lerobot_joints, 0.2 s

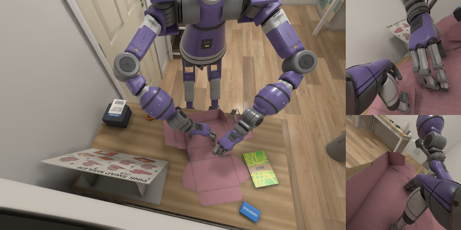R joints 101 34 -124 89 -52 24 112, 441 -57 15, 2 2 -100, 2 100 2, 96, tips 16 -9 122, 21 106 124, 4 106 125, -12 107 121. L joints 73 36 -88 85 48 -11 14, 531 16 23, 23 -28 -93, -59 72 -36, 22, tips 15 -21 106, 16 -73 108, 6 -44 74, -10 -40 66. Torso joints 477. Base. Camera 813 -128 828, -53 -8 -84, 1 99 -10
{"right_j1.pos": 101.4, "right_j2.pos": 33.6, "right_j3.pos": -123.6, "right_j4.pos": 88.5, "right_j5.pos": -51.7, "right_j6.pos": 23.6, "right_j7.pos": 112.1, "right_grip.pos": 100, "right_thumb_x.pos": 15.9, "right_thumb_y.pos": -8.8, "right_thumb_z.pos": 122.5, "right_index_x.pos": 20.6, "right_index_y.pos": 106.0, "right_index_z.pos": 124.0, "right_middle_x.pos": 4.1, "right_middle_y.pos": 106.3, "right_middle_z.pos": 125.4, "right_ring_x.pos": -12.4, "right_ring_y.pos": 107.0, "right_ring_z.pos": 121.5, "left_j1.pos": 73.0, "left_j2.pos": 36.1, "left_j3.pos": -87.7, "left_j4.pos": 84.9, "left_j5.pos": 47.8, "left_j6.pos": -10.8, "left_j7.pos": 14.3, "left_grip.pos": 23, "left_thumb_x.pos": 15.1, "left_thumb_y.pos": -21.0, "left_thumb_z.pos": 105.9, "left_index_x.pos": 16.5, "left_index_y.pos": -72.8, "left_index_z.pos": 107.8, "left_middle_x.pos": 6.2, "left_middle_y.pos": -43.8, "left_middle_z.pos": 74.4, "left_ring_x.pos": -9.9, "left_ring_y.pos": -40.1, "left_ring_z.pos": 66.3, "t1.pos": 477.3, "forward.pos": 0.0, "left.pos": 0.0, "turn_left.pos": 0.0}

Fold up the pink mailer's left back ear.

{"right_j1.pos": 102.0, "right_j2.pos": 30.4, "right_j3.pos": -127.0, "right_j4.pos": 86.3, "right_j5.pos": -52.9, "right_j6.pos": 23.7, "right_j7.pos": 115.1, "right_grip.pos": 89, "right_thumb_x.pos": 13.9, "right_thumb_y.pos": -7.8, "right_thumb_z.pos": 122.5, "right_index_x.pos": 20.4, "right_index_y.pos": 106.3, "right_index_z.pos": 124.2, "right_middle_x.pos": 3.1, "right_middle_y.pos": 96.8, "right_middle_z.pos": 129.1, "right_ring_x.pos": -12.4, "right_ring_y.pos": 107.2, "right_ring_z.pos": 121.4, "left_j1.pos": 72.5, "left_j2.pos": 34.8, "left_j3.pos": -87.9, "left_j4.pos": 82.9, "left_j5.pos": 47.4, "left_j6.pos": -9.5, "left_j7.pos": 14.0, "left_grip.pos": 23, "left_thumb_x.pos": 17.1, "left_thumb_y.pos": -22.1, "left_thumb_z.pos": 105.9, "left_index_x.pos": 16.7, "left_index_y.pos": -73.1, "left_index_z.pos": 108.2, "left_middle_x.pos": 6.3, "left_middle_y.pos": -43.5, "left_middle_z.pos": 74.5, "left_ring_x.pos": -9.9, "left_ring_y.pos": -40.1, "left_ring_z.pos": 66.4, "t1.pos": 476.4, "forward.pos": 0.0, "left.pos": 0.0, "turn_left.pos": 0.0}
